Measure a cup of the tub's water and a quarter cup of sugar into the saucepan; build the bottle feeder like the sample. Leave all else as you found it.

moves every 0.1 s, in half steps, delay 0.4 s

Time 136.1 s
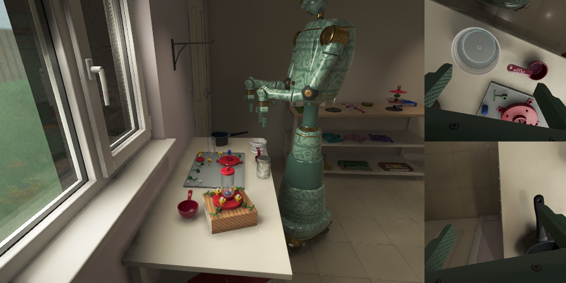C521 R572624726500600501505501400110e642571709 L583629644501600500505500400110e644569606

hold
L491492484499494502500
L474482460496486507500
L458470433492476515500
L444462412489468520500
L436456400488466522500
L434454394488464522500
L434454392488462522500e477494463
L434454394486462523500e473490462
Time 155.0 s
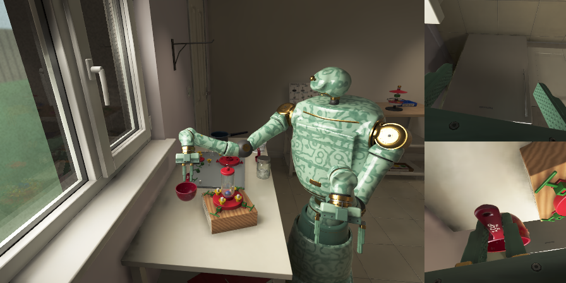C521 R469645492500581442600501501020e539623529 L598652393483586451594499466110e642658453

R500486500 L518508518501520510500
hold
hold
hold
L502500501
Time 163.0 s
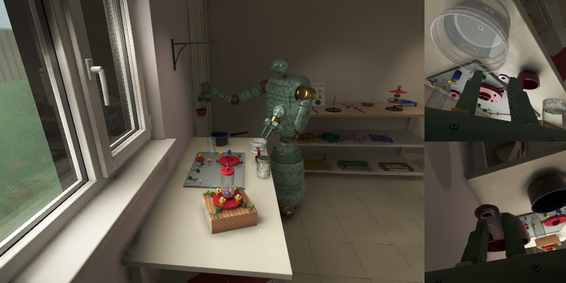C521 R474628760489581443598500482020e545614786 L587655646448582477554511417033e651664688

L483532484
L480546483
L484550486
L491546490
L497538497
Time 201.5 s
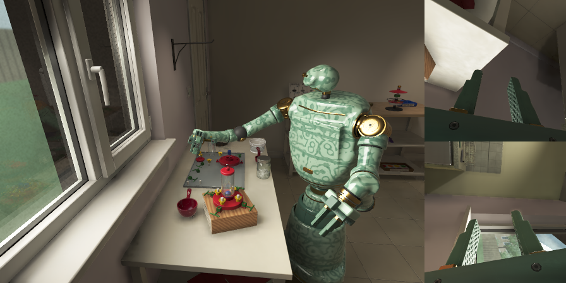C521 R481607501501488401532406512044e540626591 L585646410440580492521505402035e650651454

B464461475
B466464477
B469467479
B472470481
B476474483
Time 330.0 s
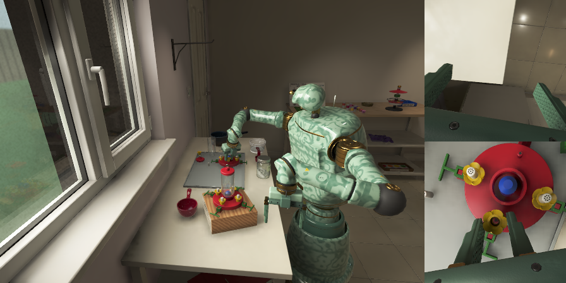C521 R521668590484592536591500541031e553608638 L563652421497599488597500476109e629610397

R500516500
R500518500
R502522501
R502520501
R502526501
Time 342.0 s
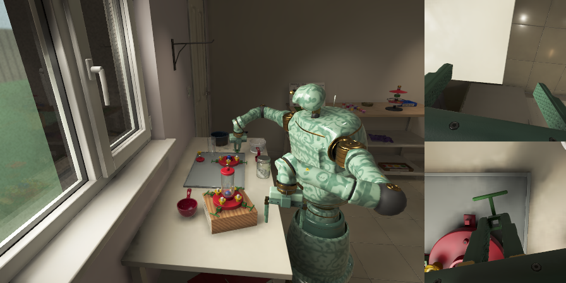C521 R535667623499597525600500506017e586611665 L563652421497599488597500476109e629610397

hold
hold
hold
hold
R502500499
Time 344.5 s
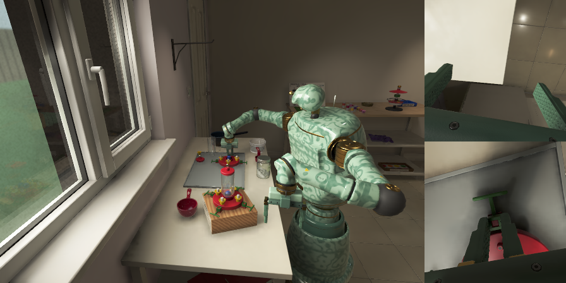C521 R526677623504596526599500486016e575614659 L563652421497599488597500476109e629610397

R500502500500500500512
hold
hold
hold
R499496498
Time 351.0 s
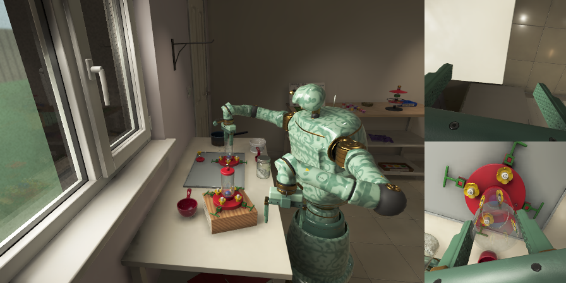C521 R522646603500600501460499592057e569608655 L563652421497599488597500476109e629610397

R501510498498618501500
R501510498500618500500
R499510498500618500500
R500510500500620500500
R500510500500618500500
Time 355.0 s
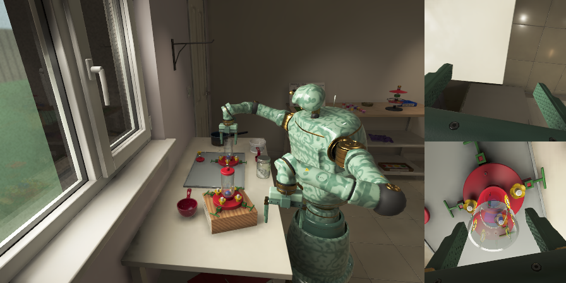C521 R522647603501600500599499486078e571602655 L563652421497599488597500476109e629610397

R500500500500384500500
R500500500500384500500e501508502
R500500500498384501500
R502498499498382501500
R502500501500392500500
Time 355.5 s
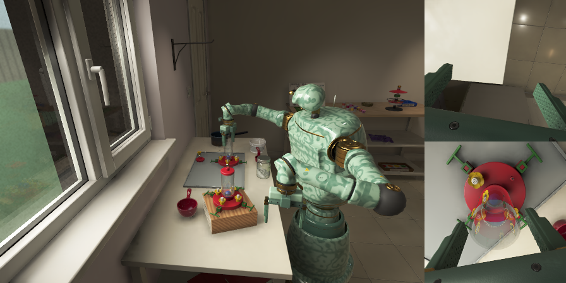C521 R522646603500600500567500575078e570606655 L563652421497599488597500476109e629610397

R501500502501432502500
hold
R502498499500496500500
hold
hold
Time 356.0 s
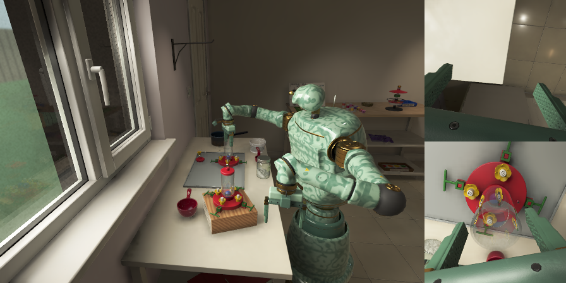C521 R522647603500600500467500594078e569609655 L563652421497599488597500476109e629610397

R498500501
R496500501500500500470
R496500501
hold
hold
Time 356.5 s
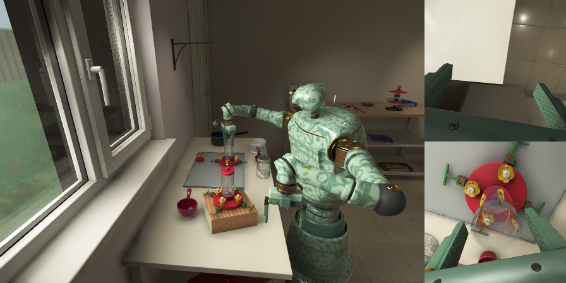C521 R522647603500600500457500590078e569609655 L563652421497599488597500476109e629610397

R501500502500510500500
R501504502500550500500
R500508500500592500500
R502510499500612500500
R502510499500616500500
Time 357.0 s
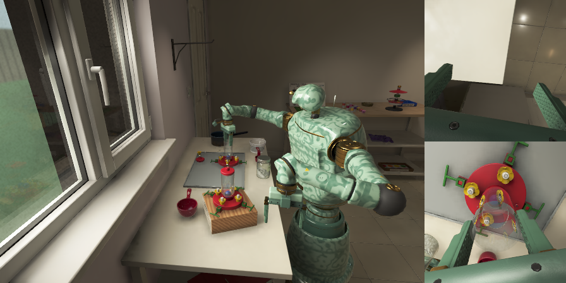C521 R522647603500600500457500590057e569609655 L563652421497599488597500476109e629610397

R502510499500618500500
R502510499500618500500
R502510499499618498500
R502510499499618498500
R501510498499618498500
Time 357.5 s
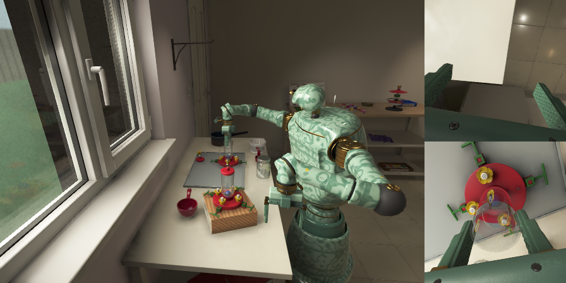C521 R522647603500600500542500591057e569607655 L563652421497599488597500476109e629610397

R499510498499618498500e505484503
R499510498499618498500
R500510500499618498500
R500510500499618498500
R500510500499618498500
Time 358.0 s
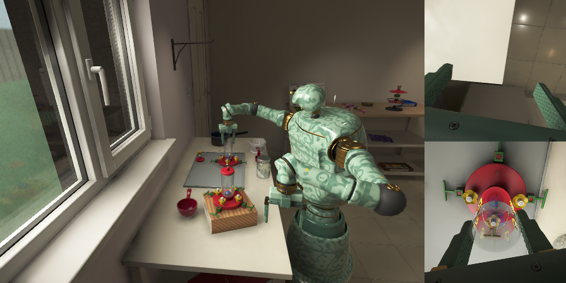C521 R522647603500600500600500505057e570604655 L563652421497599488597500476109e629610397

R500510500499618498500
R500510500499618498500
R500510500498618499500
R499510502498618499500
R499510502498618499500
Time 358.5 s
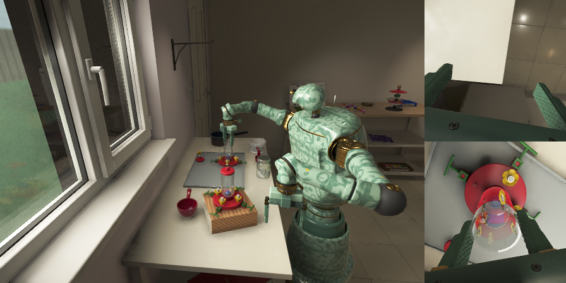C521 R522647603499600500560501420057e571600655 L563652421497599488597500476109e629610397

R501510502498620499500
R501510502498618499500e504484501 Le498500501
R501508502498610499500
R501504502498570501500
R501500504498526501521
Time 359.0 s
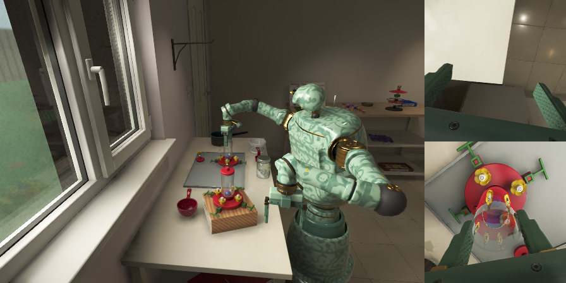C521 R522647603500600501447500415057e571598655 L563652421497599488597500476109e629610397

hold
hold
R502498499
R501498498500492500500
R500498500500452500500
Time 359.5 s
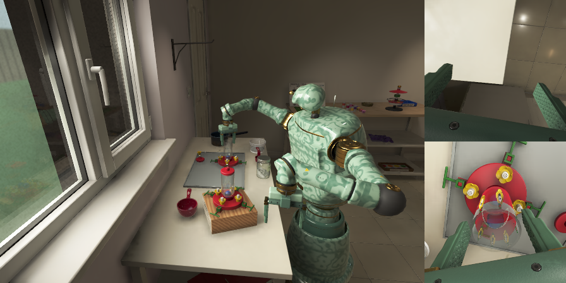C521 R522647603500600501407500463069e572594655 L563652421497599488597500476109e629610397

R500500500500410500500
R501500502500388500500
R502500499500384500500
R502500499500382500500
R500500500500384500500
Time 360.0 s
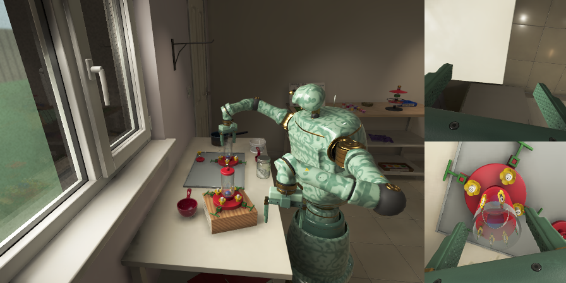C521 R522647603500600500413500450078e572595655 L563652421497599488597500476109e629610397

R500500500500384500500
R502500499498384501500
R502500499498384501500
R501498502500384500500
R501498502501382502500e498504499
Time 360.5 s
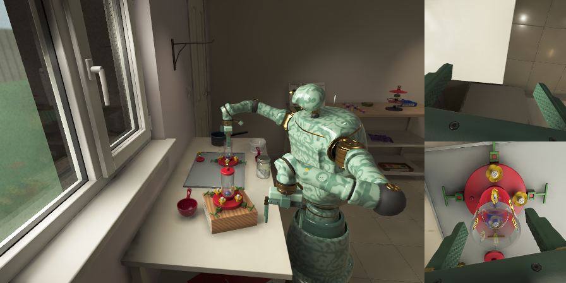C521 R521647603500600500513500401078e571599655 L563652421497599488597500476109e629610397

R502500499501384502500
R502500499500384500500
R500500500500382500500
R500500500500384500500
R502500501501384502500
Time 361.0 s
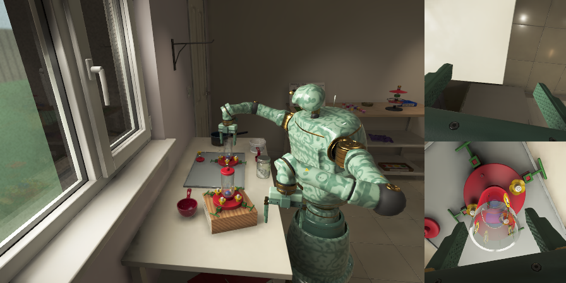C521 R522647603500600500594500465078e570602655 L563652421497599488597500476109e629610397

R502498501499384502500
R500498500498384501500
R500500500500384500500
R500500500500384500500
R502500499501382502500
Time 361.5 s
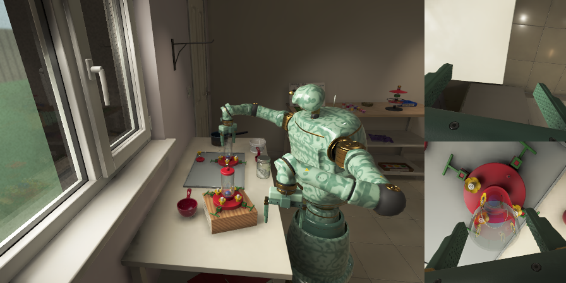C521 R522647603500600500574500567078e570605655 L563652421497599488597500476109e629610397

R502500499501390502500e500506500
R500500500500432500500
R500498500500476500500
hold
hold
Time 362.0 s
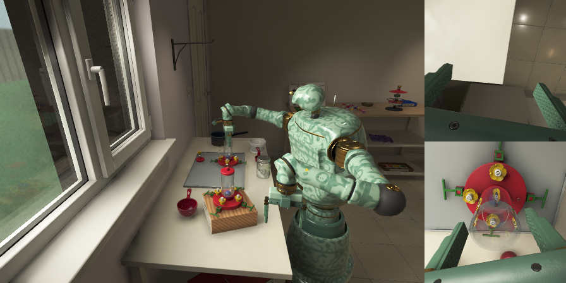C521 R522647603500600500476500597078e569609655 L563652421497599488597500476109e629610397

R498498501
R496500501498500501470
R498500501
hold
hold
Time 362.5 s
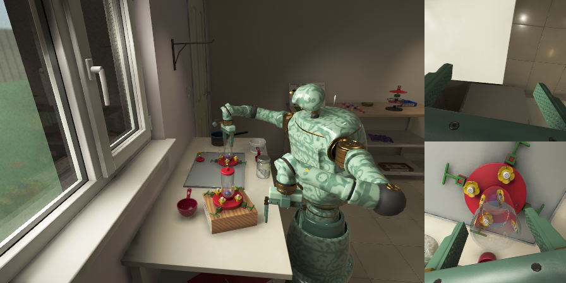C521 R521647603500600501457499590078e569609655 L563652421497599488597500476109e629610397

R500500500500508500500
R500504500499550498500
R501508502499592498500
R502510501499612498500
R502510499499618498500
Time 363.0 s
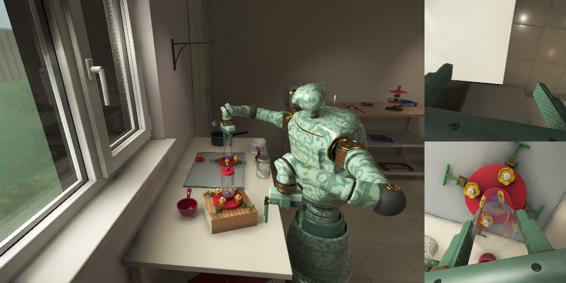C521 R521647603500600500457500590056e569609655 L563652421497599488597500476109e629610397

R502510499499618498500
R502510499499618498500
R502510499499618498500
R502510499499618498500
R501510498499618498500
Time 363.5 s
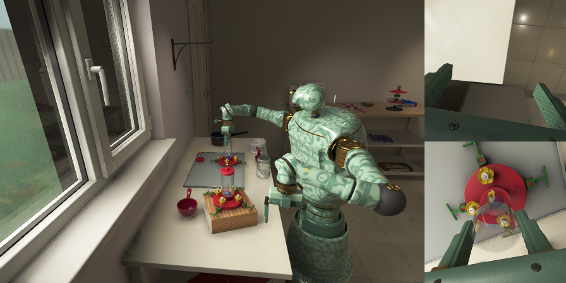C521 R521647603499600500543500590056e569607655 L563652421497599488597500476109e629610397

R499510498498618499500
R499510498498618499500
R500510500498618499500
R500510500498618499500e505486503
R500510500498618499500
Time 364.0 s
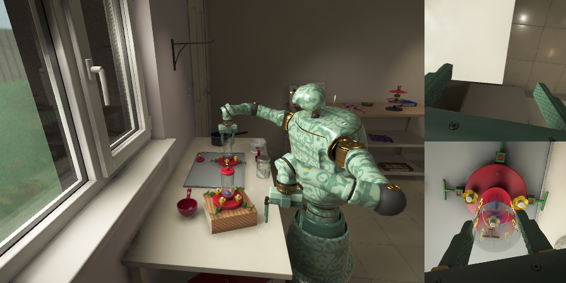C521 R521647604499600501599500515056e570604655 L563652421497599488597500476109e629610397

R498510501498618499500
R498510501498618501500
R500510500498618501500
R498510501498618501500
R499510502498618501500
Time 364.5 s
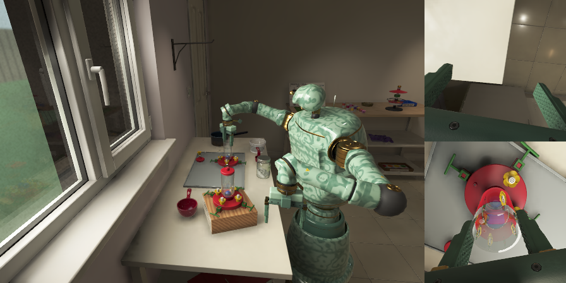C521 R521648603500600501550501414056e570601655 L563652421497599488597500476109e629610397

R499510502498618501500
R499510502500618500500
R501508504500610500500
R501504504500570500500e509488504
R501500504500526500522
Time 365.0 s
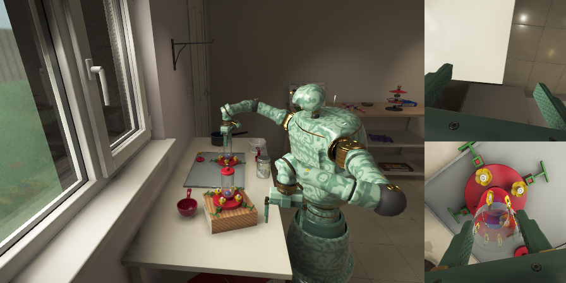C521 R521648603500600500447501415056e571598655 L563652421497599488597500476109e629610397

R501498502
hold
hold
R502498499500492500500
R501500502498452501500
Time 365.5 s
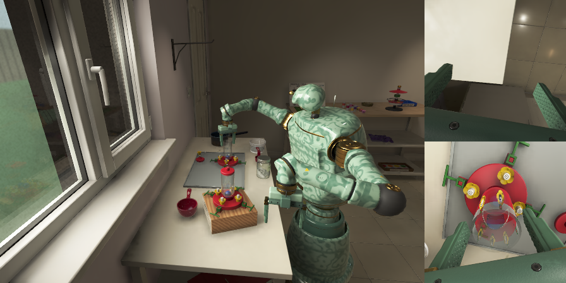C521 R521648603500600500407500463078e571595655 L563652421497599488597500476109e629610397

R501500502498410501500
R500500500500388500500
R502500499501384502500
R502500499501382502500
R502500499500382500500
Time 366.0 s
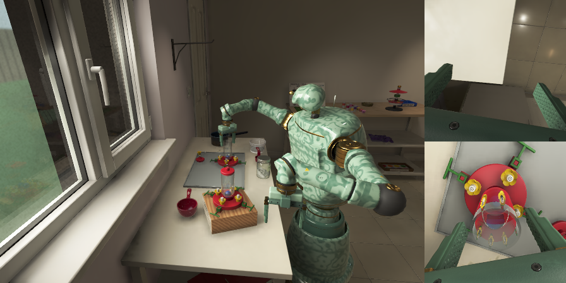C521 R521648603500600500419500442078e571596655 L563652421497599488597500476109e629610397

R500500500500384500500
R500498500500384500500
R500498500500384500500
R502500499500384500500
R502500499498384501500e498506499
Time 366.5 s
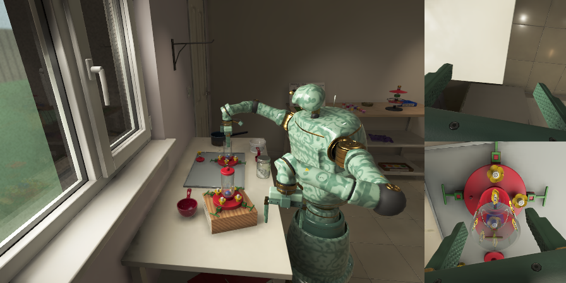C521 R521648603500600500513500401078e571599655 L563652421497599488597500476109e629610397

R501500502498382501500
R501498502501382502500
R502500499501384502500
R502500499500384500500
R500500500500384500500
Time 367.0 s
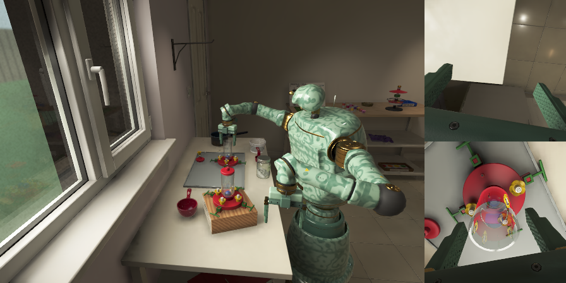C521 R521648603500600500594500465078e570603655 L563652421497599488597500476109e629610397

R500500500500384500500
R502500499498384501500
R502498499499382502500
R501498502501382502500e500506500
R501500502500384500500
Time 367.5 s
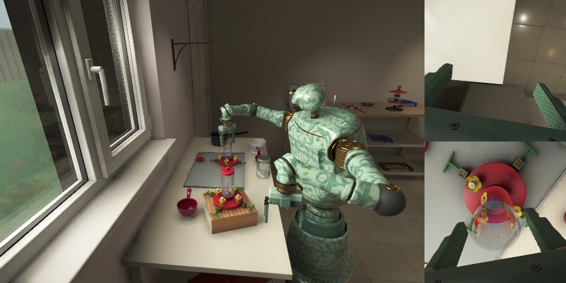C521 R521648603500600500575500567078e569606655 L563652421497599488597500476109e629610397

R500500500500392500500
R502500499500432500500
R502498499500476500500
hold
hold
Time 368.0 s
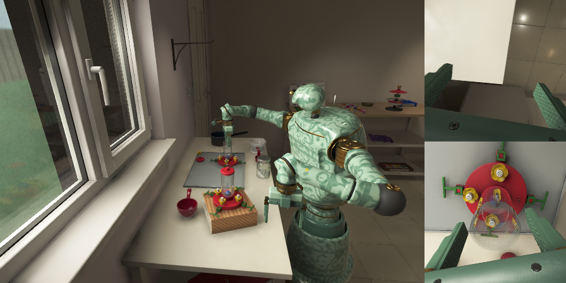C521 R521648603500600500486500599078e569609655 L563652421497599488597500476109e629610397

R498500501500500500500
R496500501500500500470
hold
hold
hold
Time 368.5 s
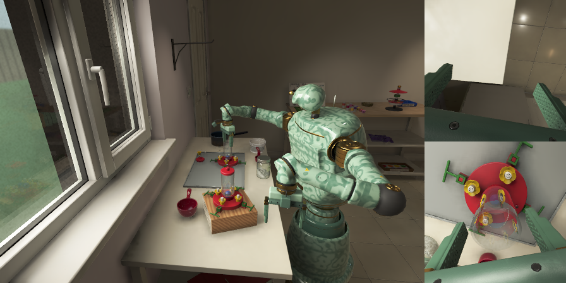C521 R521648603500600500457500590078e569610655 L563652421497599488597500476109e629610397

R501500502499508502500
R501504502500546500500
R500510500500586500490
R502510499500606500500
R502510499500610500500
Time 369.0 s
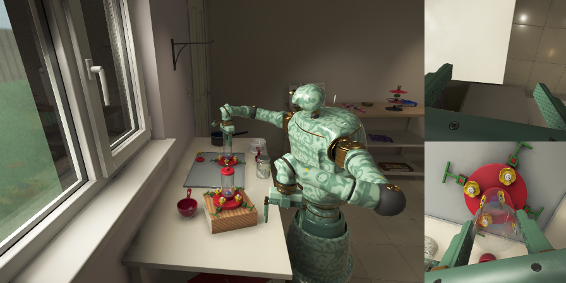C521 R520648603500600500458500591056e568610654 L563652421497599488597500476109e629610397

R502510499500612500500
R501510498500612500500
R501510498502612499500
R501510498502612499500
R500510500501612498500
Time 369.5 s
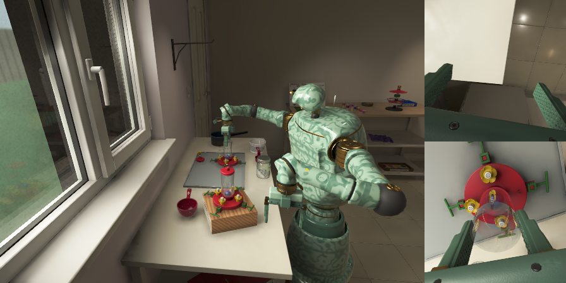C521 R520648604500600500538500593056e569608655 L563652421497599488597500476109e629610397

R500510500499612498500
R500510500501612498500
R500510500499610498500
R500510500499610498500
R500510500499612498500e499486498
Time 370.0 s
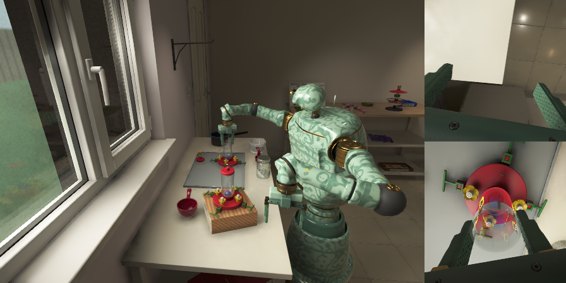C521 R521648604499600500599501515056e570605655 L563652421497599488597500476109e629610397

R500510500499612498500e502484499
R498512501499612498500
R499520502499612498500
R499530502498612499500
R499532502498612499500
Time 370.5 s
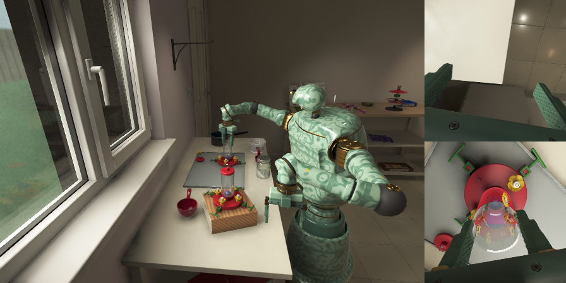C521 R521648603499600501564501424056e570602655 L563652421497599488597500476109e629610397

R499532502498612499500
R499532504498612499500
R499532504498610499500
R499532504498594499500
R499532504498574499500
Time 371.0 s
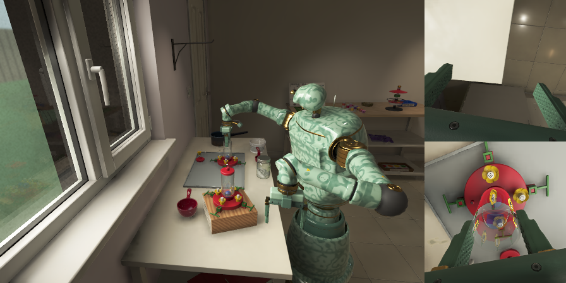C521 R521648603499600501468501405056e570599655 L564652421497599488597500476109e629610397

R500532506498544499500
hold
hold
R501516504
R501504504498506501522
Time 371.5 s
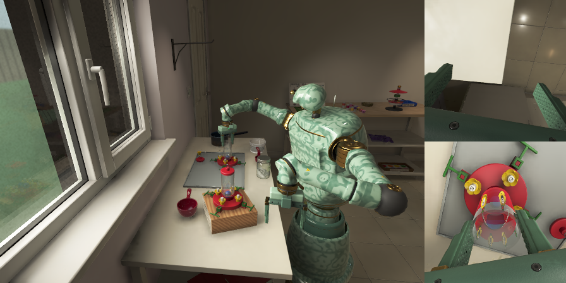C521 R521648603500600501411500455056e570597654 L564652421497599488597500476109e629610397

R501500502
hold
hold
R500494500
R495472504500492500500
